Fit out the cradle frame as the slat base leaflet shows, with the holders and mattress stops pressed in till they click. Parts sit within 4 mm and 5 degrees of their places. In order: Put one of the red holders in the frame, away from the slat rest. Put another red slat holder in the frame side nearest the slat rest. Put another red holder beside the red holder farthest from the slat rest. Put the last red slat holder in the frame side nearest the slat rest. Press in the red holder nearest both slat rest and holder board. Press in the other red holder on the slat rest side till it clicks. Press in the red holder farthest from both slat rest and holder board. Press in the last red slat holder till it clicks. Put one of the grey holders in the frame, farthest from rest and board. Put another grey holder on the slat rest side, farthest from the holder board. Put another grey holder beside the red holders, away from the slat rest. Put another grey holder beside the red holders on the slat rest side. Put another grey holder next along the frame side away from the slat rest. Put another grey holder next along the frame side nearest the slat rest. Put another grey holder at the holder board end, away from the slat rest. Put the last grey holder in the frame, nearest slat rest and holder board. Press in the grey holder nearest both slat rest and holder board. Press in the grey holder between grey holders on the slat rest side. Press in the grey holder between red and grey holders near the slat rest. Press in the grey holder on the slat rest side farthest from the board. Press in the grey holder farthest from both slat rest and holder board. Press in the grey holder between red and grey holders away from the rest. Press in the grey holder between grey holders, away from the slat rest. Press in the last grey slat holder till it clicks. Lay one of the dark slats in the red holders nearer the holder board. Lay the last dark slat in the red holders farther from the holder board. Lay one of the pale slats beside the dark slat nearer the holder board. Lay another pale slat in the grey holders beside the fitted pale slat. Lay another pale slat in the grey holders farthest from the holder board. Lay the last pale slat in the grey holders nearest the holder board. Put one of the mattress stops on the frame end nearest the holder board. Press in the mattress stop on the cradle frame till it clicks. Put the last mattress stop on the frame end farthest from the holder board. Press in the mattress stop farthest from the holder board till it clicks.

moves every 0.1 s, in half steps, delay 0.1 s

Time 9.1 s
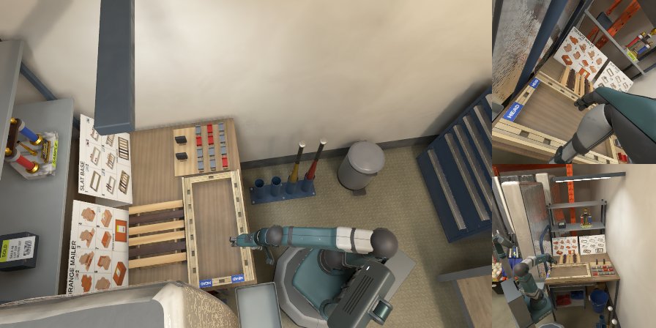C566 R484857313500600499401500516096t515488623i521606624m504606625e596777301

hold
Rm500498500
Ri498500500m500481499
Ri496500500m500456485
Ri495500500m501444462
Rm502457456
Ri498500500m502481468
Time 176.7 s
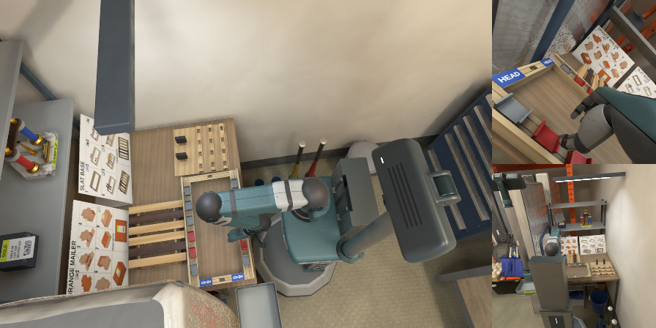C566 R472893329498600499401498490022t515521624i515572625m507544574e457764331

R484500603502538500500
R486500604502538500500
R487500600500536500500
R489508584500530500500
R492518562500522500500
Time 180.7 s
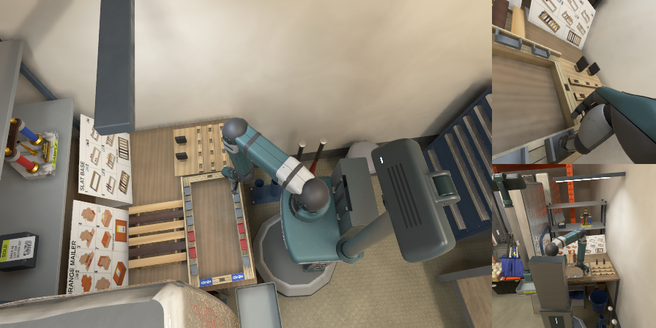C566 R461899404501600499424501566024t514520624i515573625m507544574e477758395

hold
R500496500t500502500i500499500
R502486499
R502482499
R500480500t500498500i500502500
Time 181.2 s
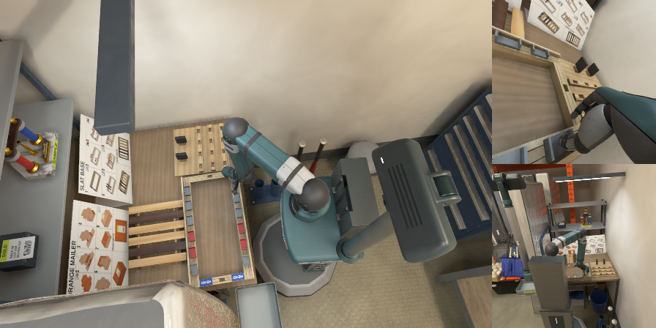C566 R461897404500600499424500566022t515521624i515573625m507544574e477757395

R500462500t500498500
R500438500
R500418500
R500410498
R500418500
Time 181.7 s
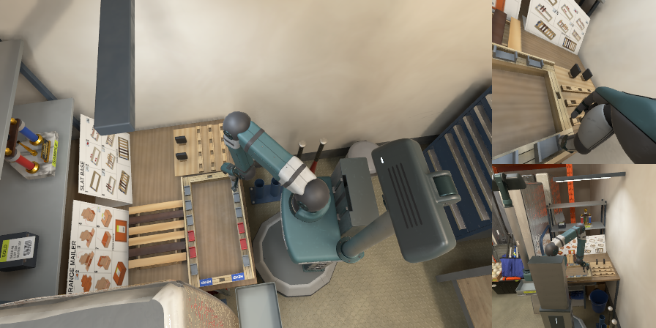C566 R461884404500600500424500566025t515520624i515574625m507544574e480743393

R500436500500500500500
R500466500
hold
hold
hold
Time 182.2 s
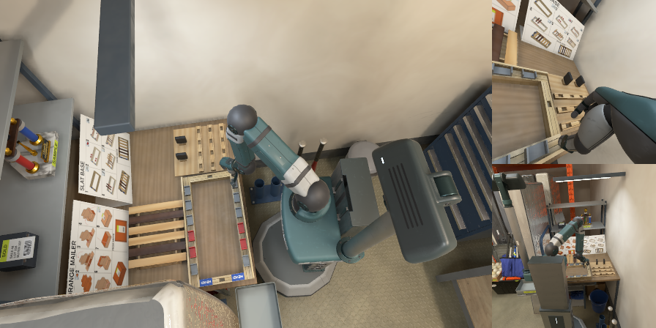C566 R461870404499600500424500566025t515520624i515575625m507544574e484730390

R500500500
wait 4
R502500500 B500500497
B500500490
B500500478
R500500502 B500500466
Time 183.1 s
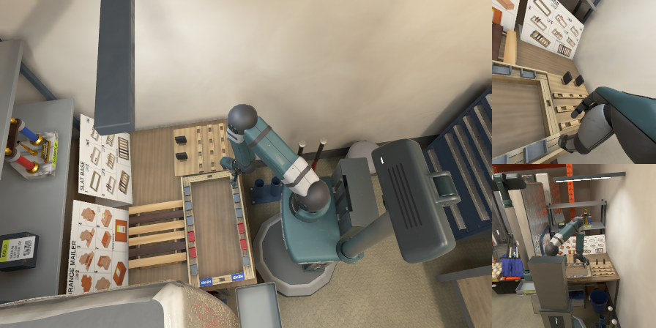C566 R462870405500600500425500566025t515520624i515575625m507544574e485730390

B500500455
B500500446
B500500438
R502500500 B500500431
B500500426
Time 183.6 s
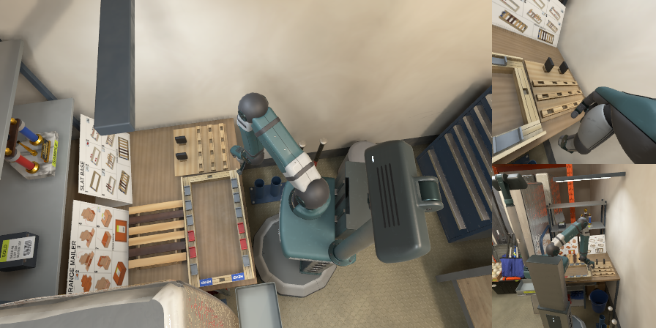C566 R475870421500600500438500578025t515520624i515575625m507544574e495730402

B500500422
B500500421
B500500422
B500500424
B500500427
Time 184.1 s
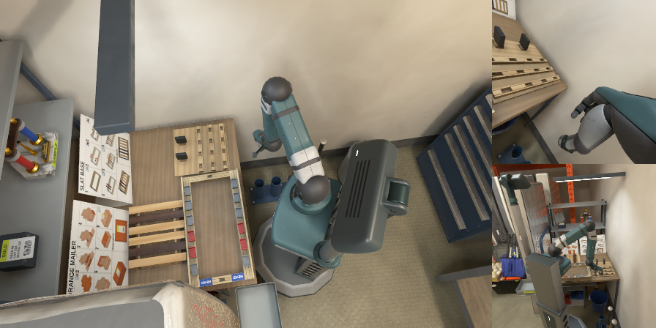C566 R501870441500600500463500593025t515520624i515575625m507544574e515730418

B500500432
B500500440
B500500449
B500500459
R500500500 B500500470
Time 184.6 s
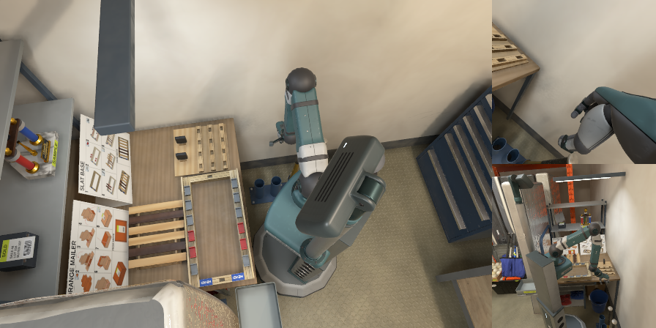C566 R527870451500600500486500599025t515520624i515575625m507544574e534730425

B500500481
hold
R498500500
hold
hold
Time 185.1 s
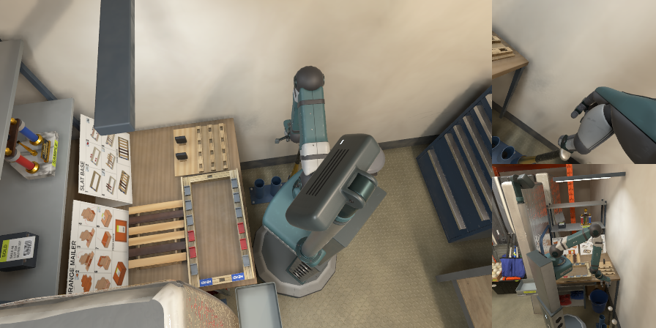C566 R533870453500600500493500600025t515520624i515575625m507544574e539730427

hold
R500474500
R500446500
R500422498
R500410498
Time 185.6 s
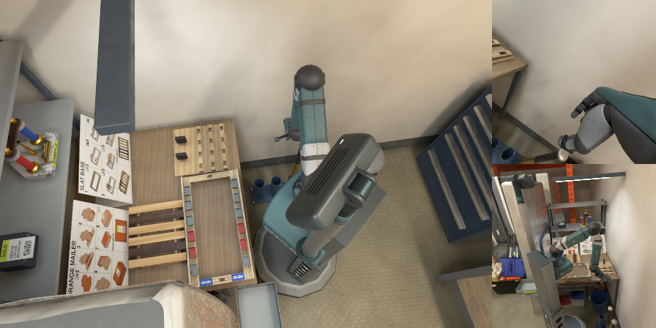C566 R533865453500600500492500600025t515520624i515575625m507544574e539724423

R500404500
R500404502
R500404500
R500404500
R500402500
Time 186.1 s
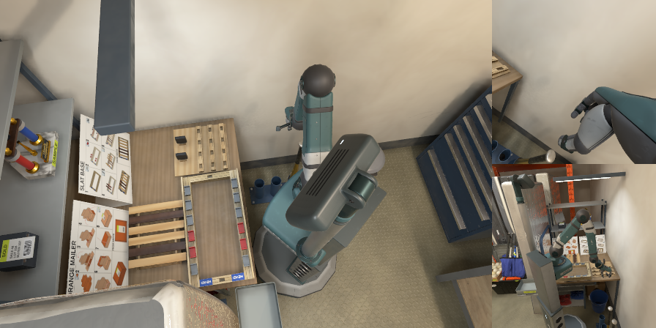C566 R533839453500600501492499600025t515519624i515575625m507544574e541701403

R500406500
R500420500
R500438500
R500466502
R500488502
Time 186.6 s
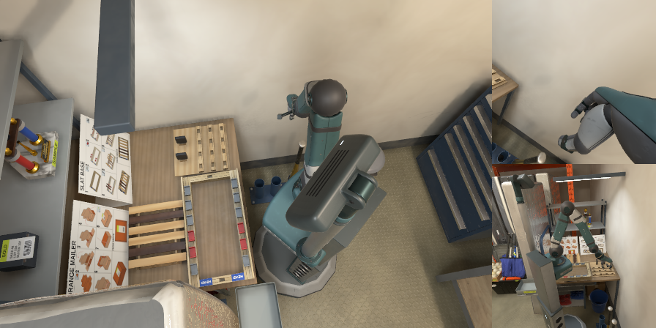C566 R533817453500600501492499600025t515519624i515575625m507544574e543688380

hold
hold
B500500499
B498500493
B494500482
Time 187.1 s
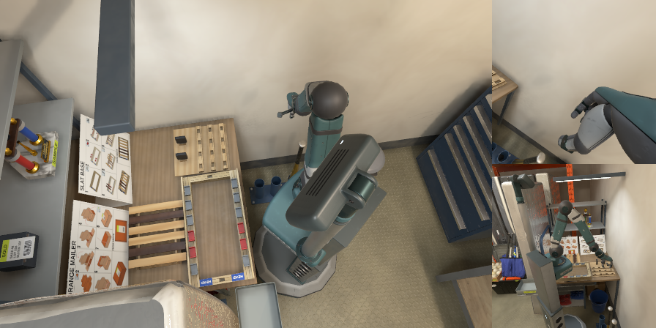C566 R533815453500600500492500600025t515519624i515575625m507544574e543688378

B490500470
B486501458
R502500499 B482501447
R502500500 B479501439
B477501432
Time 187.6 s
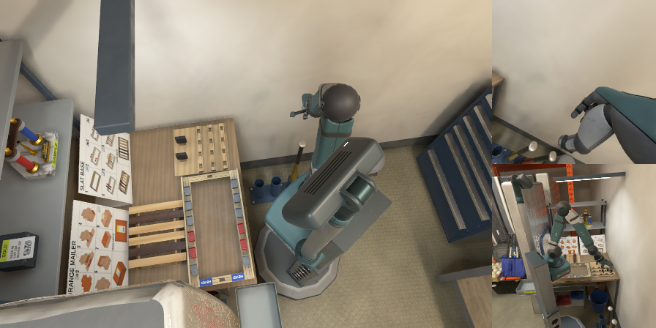C566 R552815451500600500505500600025t515519624i515575625m507544574e552688376

B475502426
B474502423
B473502424
B474502425
B475502428
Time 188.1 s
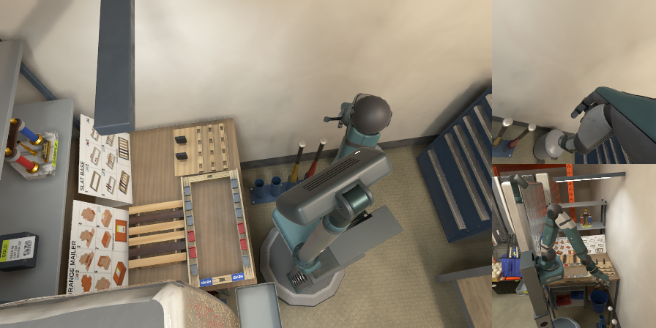C566 R591815438500600500532500595025t515519624i515575625m507544574e571688365

B478502434
B480501442
B483501450
B486501460
B490501471
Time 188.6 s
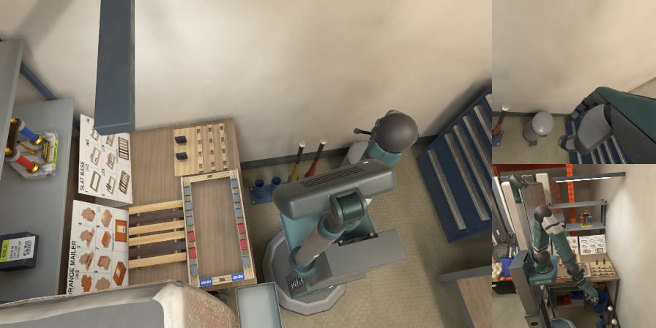C566 R621815418500600500553500585025t515519624i515575625m507544574e584688353

B495500485
R498500501 B495500495
B486500500
B470500500
B456500501
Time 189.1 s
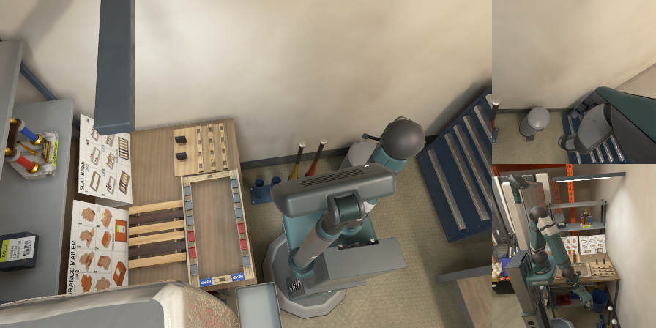C566 R627816412500600500558500581025t515519624i515575625m507544574e587688347

B448500501
B450500501
B458500500
B473500500
B489500500
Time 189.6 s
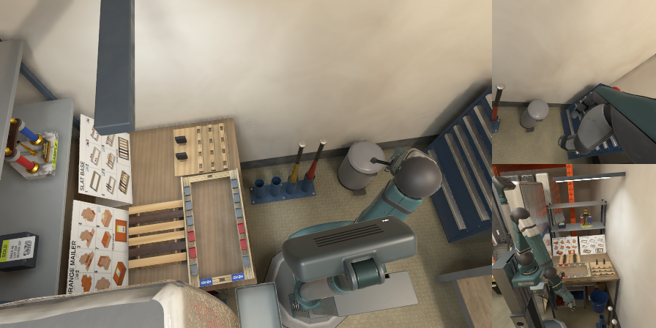C566 R631815386500600501558499581025t515519624i515575625m507544574e590688322

hold
hold
hold
hold
hold
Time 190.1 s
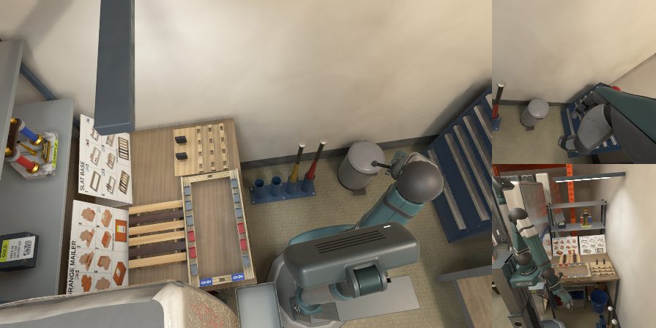C566 R631815384500600500558500581025t515519624i515575625m507544574e591688320

hold
hold
R500502500
R500508498e500508500
R500516500e499518498
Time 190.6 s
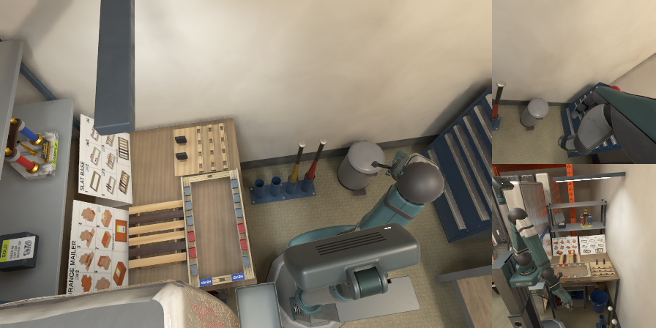C566 R631815383500600500558500581025t515519624i515575625m507544574e591688320

R500524500e499526498
R500532500e500532500
R500540500e501538502
R500546500e503542505
R500550500e504544507
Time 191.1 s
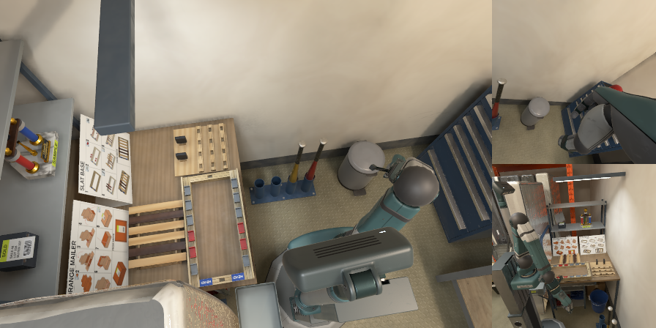C566 R631823383500600500558500581025t515519624i515575625m507544574e591695320

R500548500e503544505
R500544500e501544502
R500542500e500542500
R500542500e500542500
R500542500e500542500
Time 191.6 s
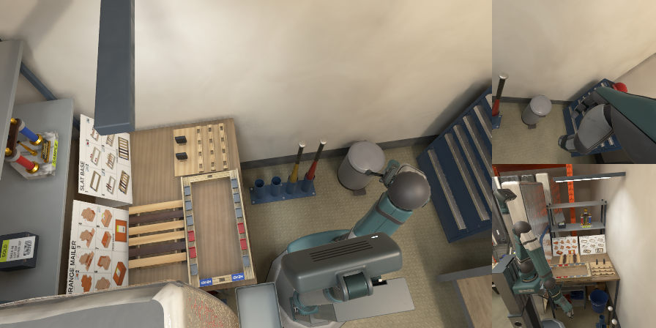C566 R631836383500600500558500581025t515519624i515575625m507544574e592707321

R500538500e499540498
R500540500e500540500
R500540500e500540500
R500540500e499540498
R500542500e500542498
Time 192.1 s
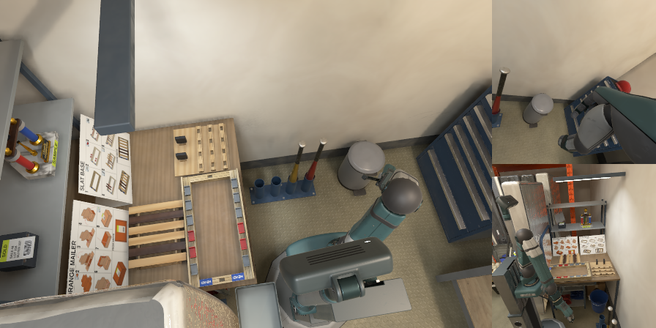C566 R631847383500600500558500581025t515519624i515575625m507544574e592718322

R500540500e499542498
R500542500e500542500
R500542500e500542500
R500544500e502542500
R500540500e499542498
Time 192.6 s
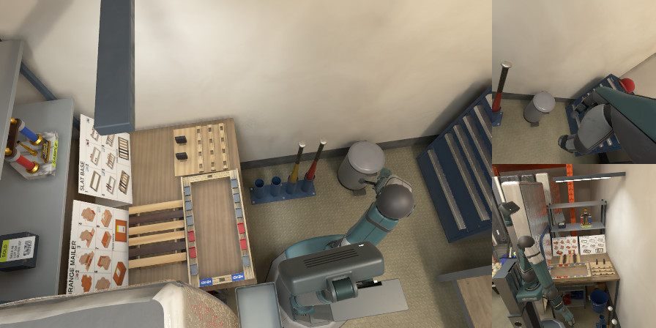C566 R631858384500600500558500581025t515519624i515575625m507544574e592730321

R500540500e499542498
R500542500e500542500
R500542500e502542500
R500542500e500540500
R500540498e499540498
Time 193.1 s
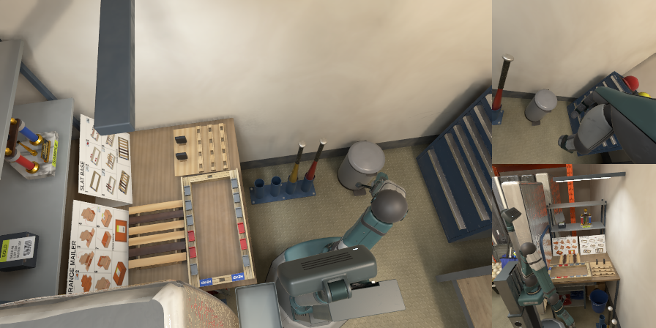C566 R631870384500600500558500581025t515519624i515575625m507544574e592741321

R500540500e500542498
R500540500e500542500
R500542500e500542500
R500542500e500542500
R500542500e500542500
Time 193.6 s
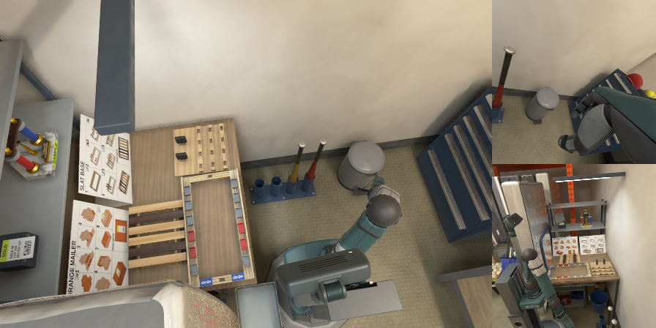C566 R631881383500600500558500581025t515519624i515575625m507544574e592752321

R500538500e499540498
R500530500e494538490
R500522500e494530490
R500514500e497518495
hold
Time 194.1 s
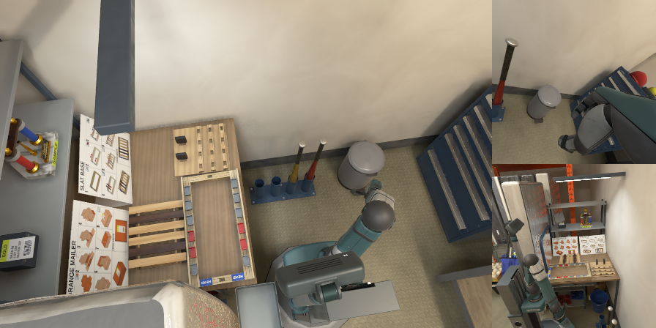C566 R631890383500600500558500581025t515519624i515575625m507544574e591763320

hold
hold
R477498509502496500500
R452494522505494503500
R426496534507490506500
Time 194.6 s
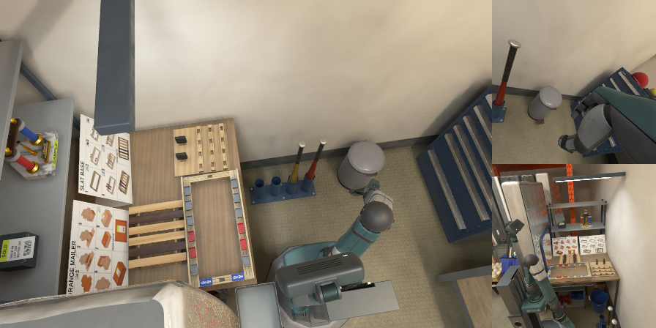C566 R628890385499600502557499582025t515519624i515575625m507544574e590763320

R410500543508488508500
R401502547510488511500
R397502546510488511500
R394502541509486512500
R391502536507488514500
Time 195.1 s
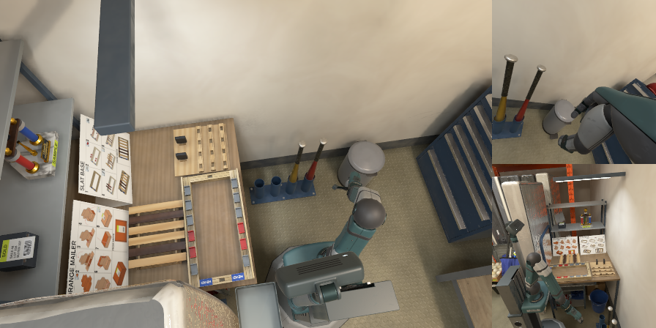C566 R604890396491599509547496588025t515519624i515575625m507544574e584763322

R388502529507488514500
R387502525507488514500
R387502519507488516500
R386502512505488515500
R386502506504488517500
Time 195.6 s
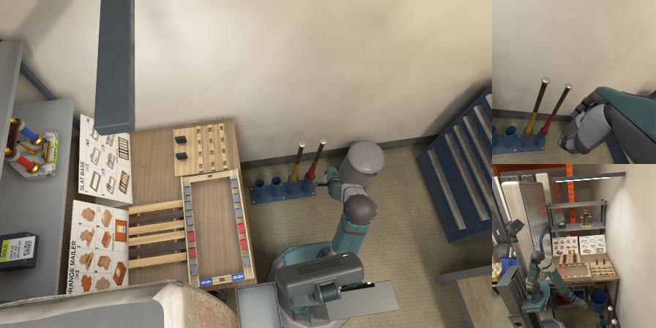C566 R576890403478597513538496593025t515519624i515575625m507544574e578764326

R385502500502488517500
R385502492502488517500
R386502488502488517500
R387502484500486516500
R388502480500486516500
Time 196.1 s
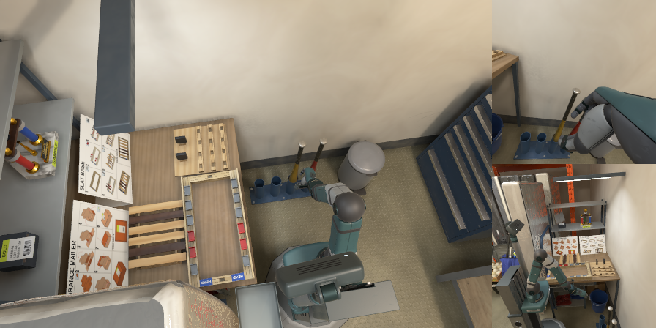C566 R547890401463592512528499596025t515519624i515575625m507544574e570765328

R388502478498486516500
R387502476498486516500
R387502476498486516500
R389502474496486516500
R389502472496486516500
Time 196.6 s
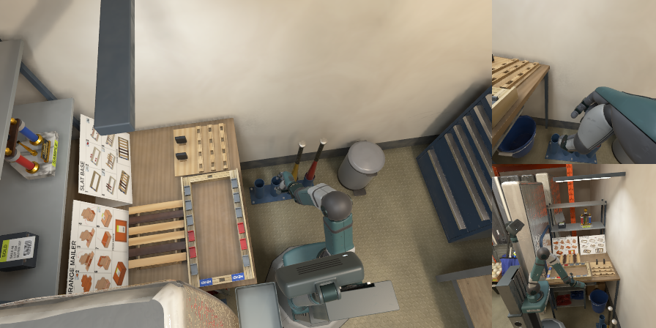C566 R518891396450586505515503599025t515519624i515575625m507544574e560766330

R390502470497486514500
R390502468495486513500
R390502468495486513500
R391502466497486512500
R391502466497486512500
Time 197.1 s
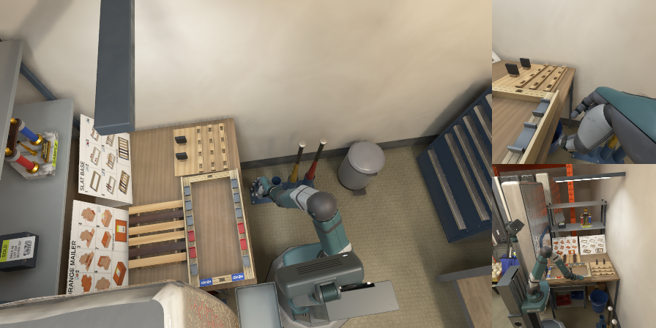C566 R489891388441580495502508600025t515519624i515575625m507544574e549770330

R391502466496486509500
R391502466496486509500
R393500467498486510500
R395500467498486508500
R393502467498486508500
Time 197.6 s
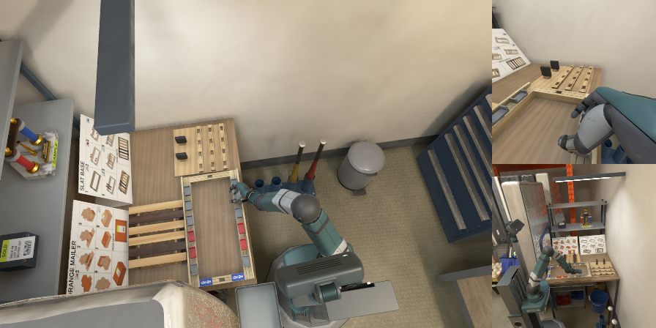C566 R461891379436575485489510599025t515519624i515575625m507544574e537775330

R392502469498486508500
R394500469501488506500
R394500469501488506500
R396502470501488506500
R405502468501488506500
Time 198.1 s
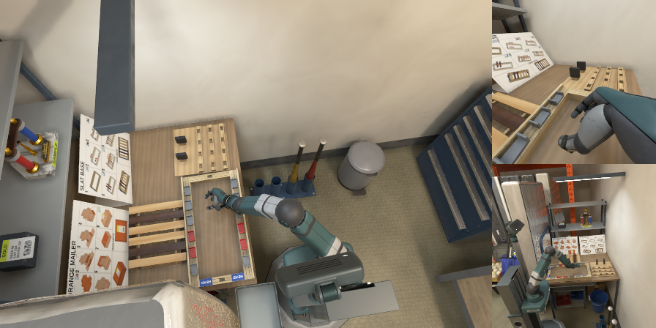C566 R432892371434571477476510597025t515519624i515575625m507544574e524783328

R445500454501488504500
R481500442503490505500
R461498454503490505500
R418500475503490505500
R393504485501490502500
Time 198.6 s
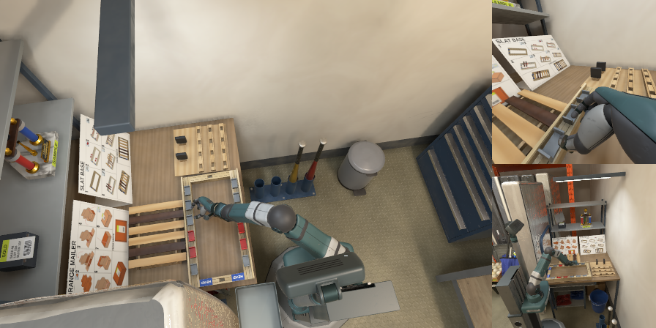C566 R417891360434569471466507594025t515519624i515575625m507544574e517788325

R390502487503490503500
R392500487503490505500
R392500489503492505500
R391500491503492505500
R401500491505492503500
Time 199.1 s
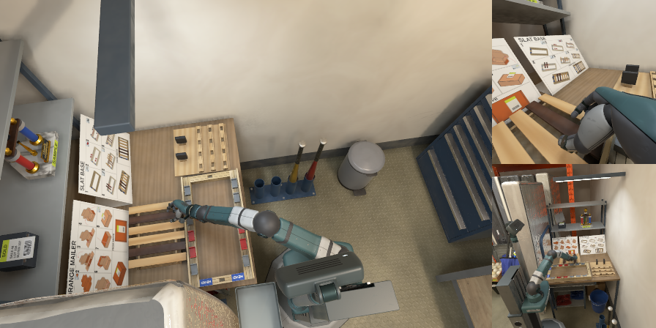C566 R387892356435568467458503591025t515519624i515575625m507544574e504804324

R439500496
R479500501501498502500
R500498502
hold
R496502501
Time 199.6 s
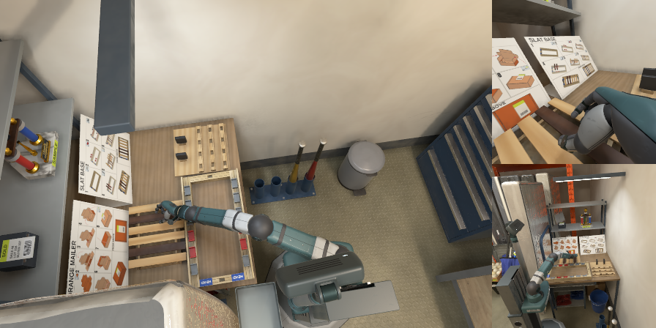C566 R376892355435568466455501589025t515519624i515575625m507544574e499816323

R480512499
R464520496502498500500
R472516498502498500500
hold
R502498500
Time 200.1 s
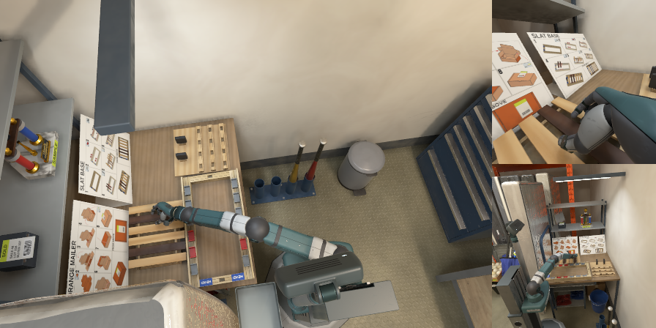C566 R370896354436568466453500588025t515519624i515575625m507544574e496824323

hold
R500504502t500499500
R499516512500502502500
R499530520
R500538518500502502500
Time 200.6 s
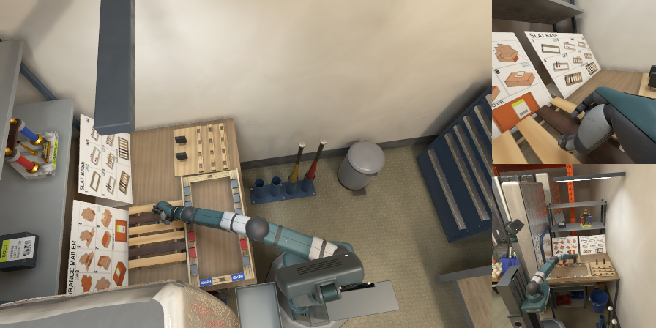C566 R371898356435568466454500589025t515519624i515575625m507544574e496826324

R500532510t500495500i500505500
R501520504
R501506504500500500500
Rt500497500i500503500
hold
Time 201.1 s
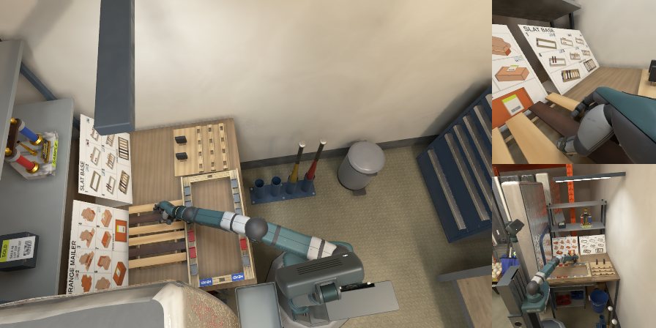C566 R370903358434567467455500589031t515515624i516578625m507544574e495832325

Rt500499500i499503500
Ri499503500
R500502500i499503500
Rt500505500i499497500
R500506500t500506500i500495500
R500508500t501512499i501488499m500500497
R500506500t501519496i502481496
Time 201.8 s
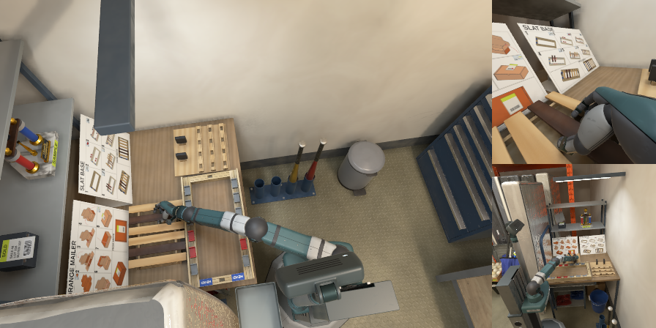C566 R370904358434567467455500589027t515518624i515575625m507544574e495832325

R500504498t500499500i500501500m500500501
R500504500i499503500
Rt499500500i499499500
Rt500509499i501491499m500500499
Rt501517497i502484497m500500497
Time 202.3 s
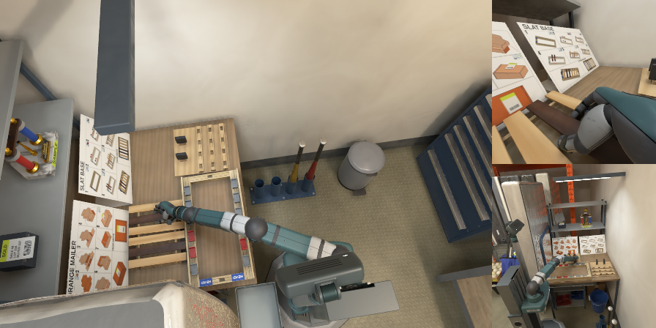C566 R370905358434567467455500589024t516519624i515573625m507544574e495833325

Rt501520495i502481495
Rt500513497i501488497m500500497
R500500498t500513497i501487497m500500497
Rt501515497i502485496m500500497
Rt501517497i502483496m500500497
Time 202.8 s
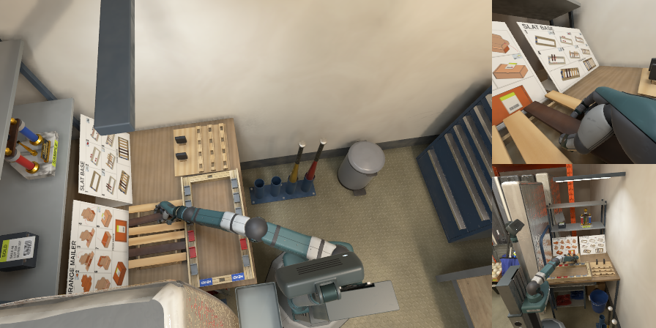C566 R370905358434567467455500589021t515522624i516571625m507544570e495833325

Rm500500497
R500498500t502518496i502482495m500500497
R496486499m500500497
R492468498i502481495m500500497
R494450499t502519495
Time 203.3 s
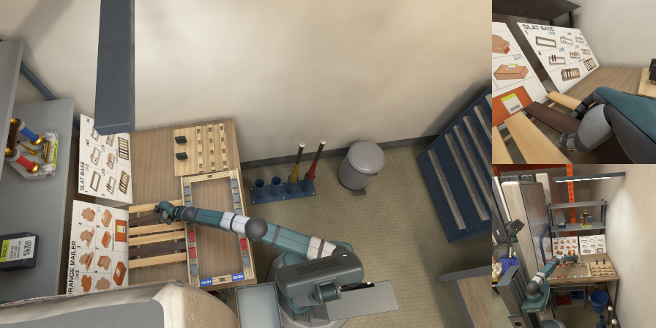C566 R370903358434567467455500589020t515522624i516571625m507544565e495832325

R502442499
R526446494m500501499
R552456488498502500500
R579472479
R594490475498502500500
